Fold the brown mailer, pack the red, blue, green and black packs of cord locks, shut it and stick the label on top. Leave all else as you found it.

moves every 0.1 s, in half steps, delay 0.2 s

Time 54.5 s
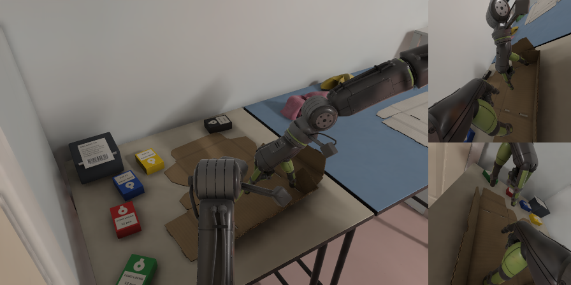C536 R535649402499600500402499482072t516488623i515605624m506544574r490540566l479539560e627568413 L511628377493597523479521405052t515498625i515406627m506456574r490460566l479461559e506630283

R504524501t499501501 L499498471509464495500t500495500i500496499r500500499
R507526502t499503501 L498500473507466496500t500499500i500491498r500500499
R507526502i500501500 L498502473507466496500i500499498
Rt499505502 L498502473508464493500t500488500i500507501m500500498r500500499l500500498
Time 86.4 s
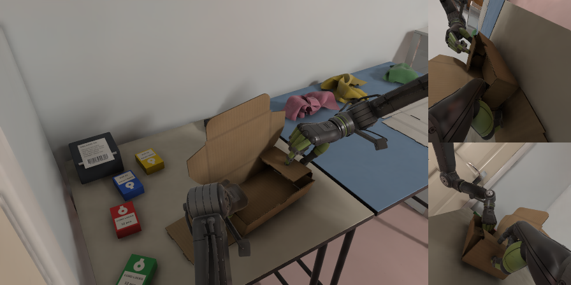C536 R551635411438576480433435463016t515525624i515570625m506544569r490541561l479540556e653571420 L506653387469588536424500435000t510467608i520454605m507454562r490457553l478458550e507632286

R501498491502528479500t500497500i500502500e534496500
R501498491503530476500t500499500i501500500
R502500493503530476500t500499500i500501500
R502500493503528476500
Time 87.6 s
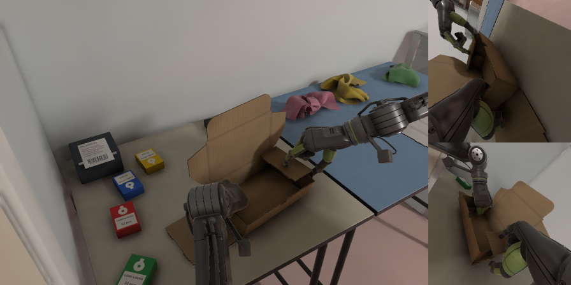C536 R555635406466593513407465508039t515512624i515589625m506543574r490541565l479540558e665581420 L506653387468588536424500435000t510467608i520454605m507454562r490457553l478458550e507632286

R500502492503528495500t500493500i500509499
R497504490503528495500t500496500i500504500
R496504489501532496500t500494500i500506500
R496504487499534498500e451512496
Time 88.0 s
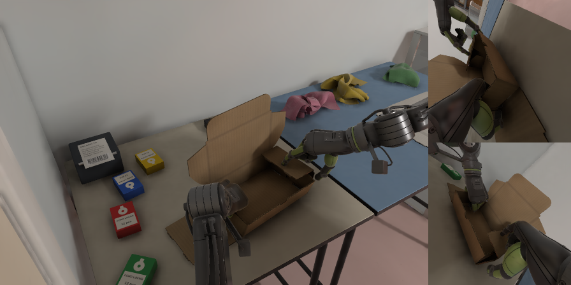C536 R556635405473594521409468526050t515505625i515597624m506543574r490540566l478539559e661585420 L506653387469588536424500435000t510467608i520454605m507454562r490457553l478458550e507632286

R494504487500534500500i500501500e446512494
R491506490502536501500i500498500e441518491
R489506491504536505500i500497500e438518488
R487506491506534506500t500501500e439522485
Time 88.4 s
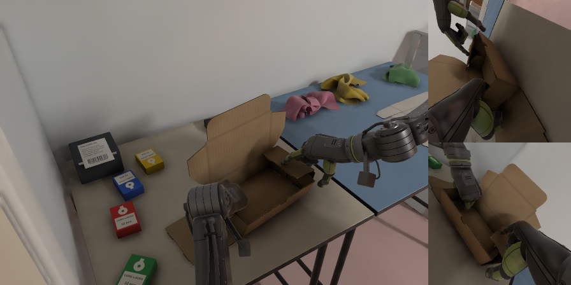C536 R555635402479594527418468547056t515501625i515601625m506543574r490540566l478539559e651588419 L506653387469588536424500435000t510467608i520454605m507454562r490457553l478458550e507632286

R486506494507528508500t500503500i500491501e447520485
R489506497509520508500t500504500i500491501e462522486
R492506502509510510500t500504500i500491501e481514491
R494508506509502510500t499504500i500492501e494512495
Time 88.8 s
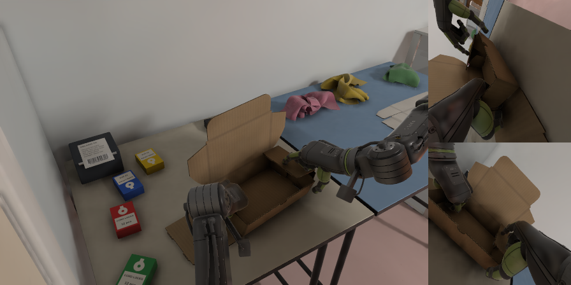C536 R553636400481591536433461563053t515503625i515597625m506543574r490540566l478539559e639593417 L506653387469588536424500435000t510467608i520454605m507454562r490457553l478458550e507632286

R494508508511498509500t499504500e501512498
R494506508512496511500t500499500i500494500e506512498
R494504508509496510500e506506500
R495506506506496506500t501500500i501500500e504502501
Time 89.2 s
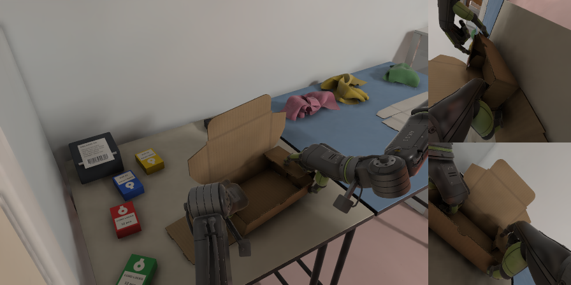C536 R552636401475586544437451561047t515505624i514591625m506543574r490540566l478539559e637596416 L506653387468588536424499435000t510467608i520454605m507454562r490457553l478458550e507632286

R495504506503498503500t500510500i501494501m500500499r500500499
Rm500500498r500500498l501500498
Rm500500497
R497502503500500500500t500507500i500494500r500501498
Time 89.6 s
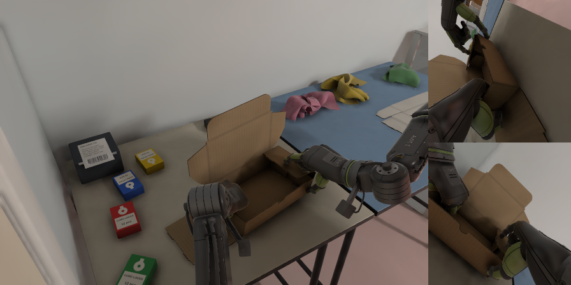C536 R552637402470583547439446557044t515506624i515587626m506544573r490540565l478539559e638597416 L506653387468588536424500435000t510467608i520454605m507454562r490457553l478458550e507632286

Rt500507500l500501499
Ri501495500m500500499
Rt501508500i501495500r500500499l500500499
Ri501495500m500500499
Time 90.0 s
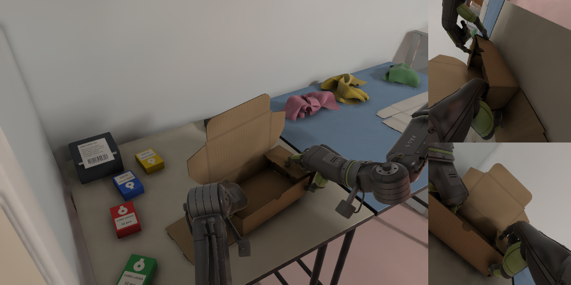C536 R552637402470583547439445557038t515510625i515583626m506543571r490541563l479540557e638597416 L506653387469588536424500435000t510467608i520454605m507454562r490457553l478458550e507632286

Rt501508499i500494499
R497504505498498499500t501508499m500500499r499500499l500500499
R495506506494496495500t501508499i500494499m500500499r499501498
R494508506493494490500t501509500i500495500m500500498l500501498
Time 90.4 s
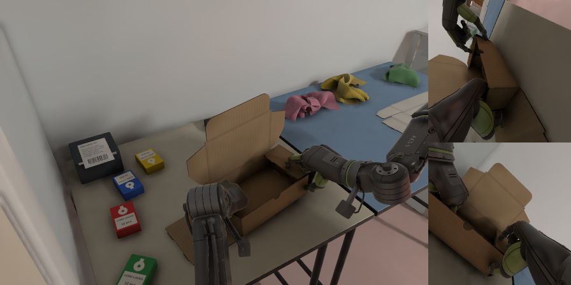C536 R552637402470583547439446557034t515513624i515580625m506544570r490541562l479540556e638597416 L506653387469588536424500435000t510467608i520454605m507454562r490457553l478458550e507632286

R494512506490490486500t501507500i501496500m500500497r500501498
R493514504490488488500t500505500i501498500
R491512505493490490500t500503499i501499500m500500499
R492510502494494494500m500500501r500500501l501500501
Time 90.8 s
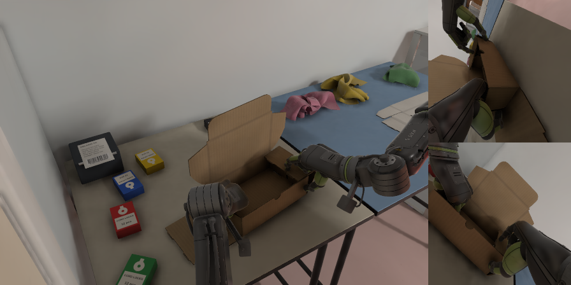C536 R552638402473587540432453557032t516514625i514579625m506544567r490542560l478541554e640595416 L506653387468588536424499435000t510467609i520454605m507454562r490457553l478458550e507632286

Rt500502500i501499500m500500503r500499502l501499501
Rm500500503r500499502l500499502
R495506504t500501500i501499500m500500503r500499502l500499502
Rm500500502r500500502
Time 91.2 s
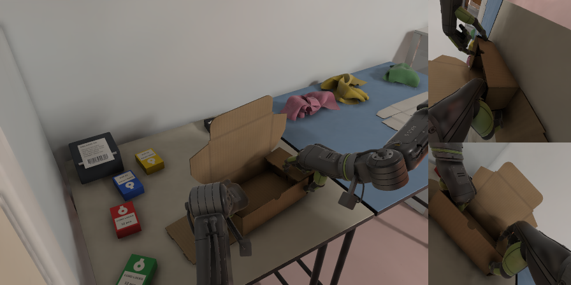C536 R551639402474589537429456555033t515514624i514580625m506543569r490541561l479540555e641594417 L506653387467587536424499435000t510467609i520454605m507454562r490457553l478458550e507632286

R497506503499504498500m500500502r500500502l501500502
R499506504499510498500
R500504506499518496500m500500501r500500501
R502504508497528497500i500499500m500500501
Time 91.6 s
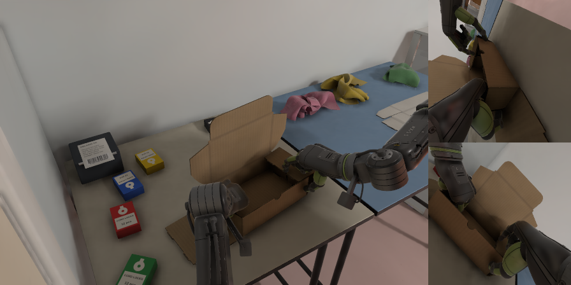C536 R551639402475589538430456557033t515513624i515580625m506543571r490541564l479539558e641594417 L506653387467587536424499435000t510467609i520454605m507454562r490457553l478458550e507632286

R502504508498528499500r500500501e467510487
R502506508499522498500m500500501e472502490
R502506506499514498500e484502495
hold
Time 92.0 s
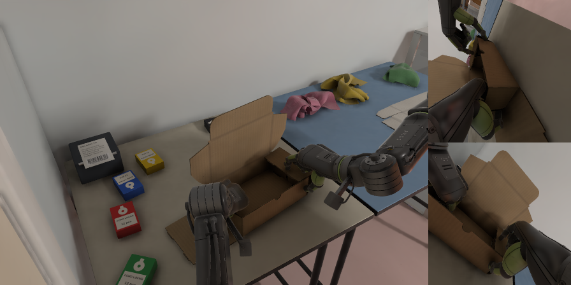C536 R552639403482589541442457569033t515514624i515581625m506543573r490541565l479539558e634596415 L506653387467587536424499435000t510467609i520454605m507454562r490457553l478458550e507632286

hold
hold
R499506504498496494500
R502506506498492492500i500498500l500500501
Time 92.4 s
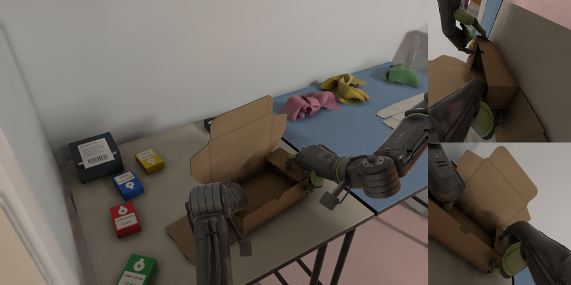C536 R552639403483589542443457570033t515514624i515582625m506543573r490541565l479539558e633596414 L506653387467587536424499435000t510467609i520454605m507454563r490457553l478458550e507632286

R506506506496484489500t500499500i500499500
R508508506496478487500t500495500i500502500m500500501r500500501
R511508507498474488500t500493500i500504500
R511508507500472487500m500500501
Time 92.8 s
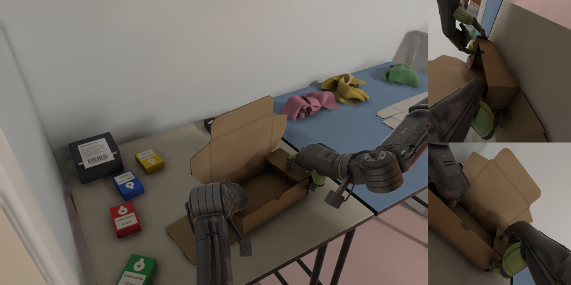C536 R554639403484591539433461564036t515513624i515584625m506543573r490541565l479539559e637594416 L506653387467587536424498435000t510467609i520455605m507454563r490457553l478458550e507632286

R509506510501472489500i500501501
R505506511501472491500e541474512
R506506513502470493500
R504506513502470493500
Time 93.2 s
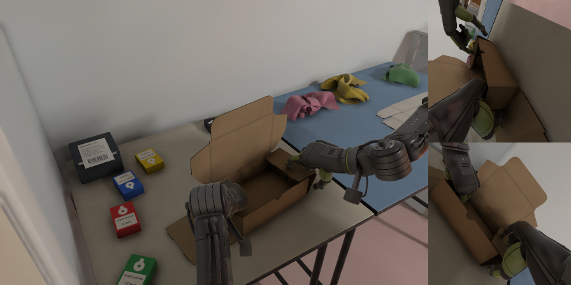C536 R556639404483591537421464550043t515507624i515588625m506543574r490541566l479539559e644591418 L506653387467587536424498435000t510467609i520455605m507454563r490457553l478458550e507632286

R504506513503470495500i501497500
R502506514503470495500
R500506515501468498500
R498506515499468498500t500503500i501494500
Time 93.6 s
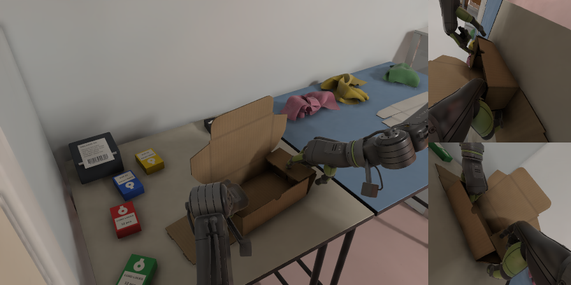C536 R557639406477590536411465530044t515507624i515589625m506543574r490541566l479539559e653587420 L506653387467587536424498435000t510467609i520455605m507454563r490457553l478458550e507632286

R496506514498470499500t500507500i501493500
R495506512498470499500t500515500i501485500m500500497r500500497l500500498e530478501
R495506512496468499500t501524497i502475498e521472500
R494506514496468499500t501523495i503474496m500500497r500500497l501500497e517472501
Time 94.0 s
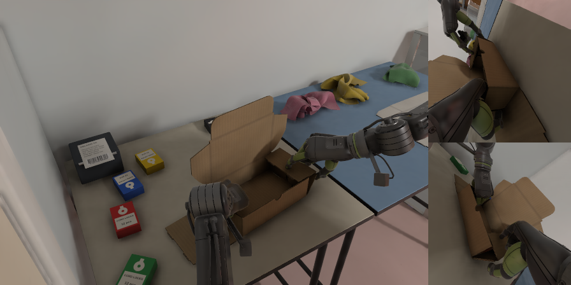C536 R557639408469590530407465510038t515512624i514585625m506543574r490541566l479539559e661584420 L506653387467587536424498435000t510467609i520455605m507454563r490457553l478458550e507632286

R494508514494470500500t501513497i503481497m500500497r500500497e510470499
R493510512494470500500t500506499i502489499m500500497l501501498e496460499
R491512511493470498500t500502500i501494500m500500497r500500497l500500498e483448499
R491510511493470496500t500501500i501496500m500500498l500500498
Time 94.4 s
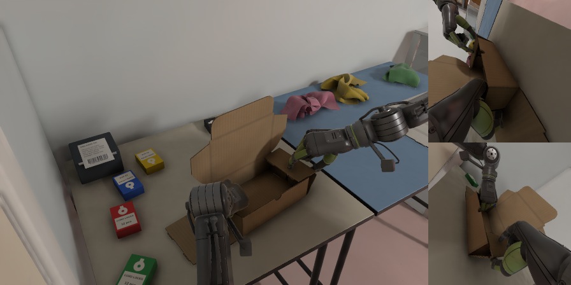C536 R556638410461590520408462490022t516523623i515576625m506544570r490540562l479540556e665578420 L506653387467587536424498435000t510467609i520455605m507454563r490457553l478458550e507631286

R491510511493470496500t500499500i501498500m500500501r499500500l501500500
R490510509493470496500t500498501i501501501m500500507r500500506l500499505
R490510509490472495500t499496501i500500501m500500506r500500504l500499503
R488508510490474495500t499500501i500498501m500500504r500500505l500500504
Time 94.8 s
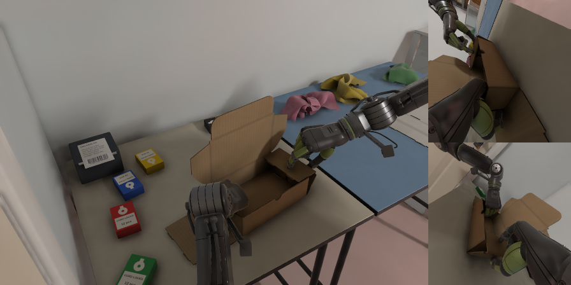C536 R555638411457590506413461471021t516522623i515574624m506543568r490540560l479540555e661567419 L506653387467587536424498435000t510467609i520455605m507454563r490457553l478458550e507631286

R488508508490476495500t500508499i501492499m500501500r500500501l500500501
R489508505488480493500t501517497i502484497m500500497r500501498l500501498e456494493
R488508502489482491500t502524493i503476493r500500497e463504495
R487510498493482492500t502529491i504471491m500500497r500500497l501501497e467508495
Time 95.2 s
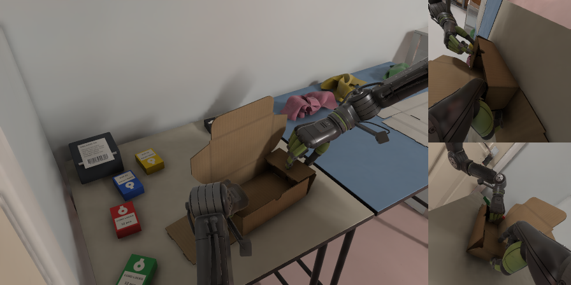C536 R553638412459591492419459459021t515523624i514574625m506544573r490540565l479539559e651560418 L506653387467587536424498435000t510467609i520455605m507454563r490457553l478458550e507631286

R486512494503482495500t502531489i505470490m500500497r500500497l501501498e472510498
R484516490512482498500t501529490i504475492m500500497l501501498e481512500
R484518488515484500500t500524493i503483495m500500497r500500497l500500498e485512500
R484520488514486498500t499518495i502491498m500500497r500501498l500500498e487510500
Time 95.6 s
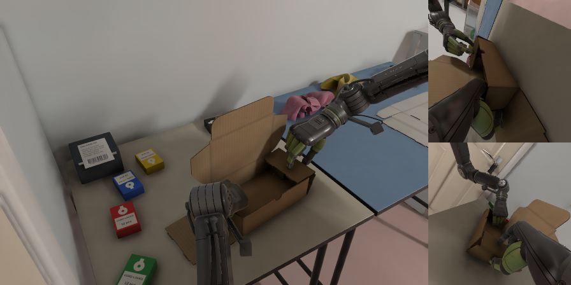C536 R552637412462591486424460448016t518523625i515564623m506543568r490541561l479541555e645561417 L506653387467587536424498435000t510467609i520455605m507454563r490457553l478458550e507632286

Rt498512497i501498500m500501499l500500499
R488520493503496497500t497506499i500503502m500501501r499501501l500500501
Rt498501500i501499500m500500503r500500502l500499502
Rm500500503r500500502l500499502
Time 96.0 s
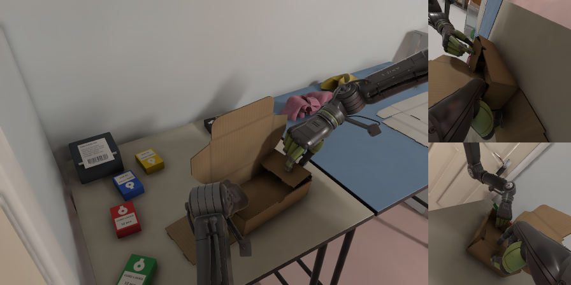C536 R551638411462592489428463441013t518528623i515567624m507544566r490541559l479541553e644562417 L506653387467587536424499435000t510467609i520455605m507454563r490457553l478458550e507632286

Rt499503500i501499500r500500502l501499502
R496514499503500495500m500500502
R494518500506502492500
R491522499509502487500e481490493
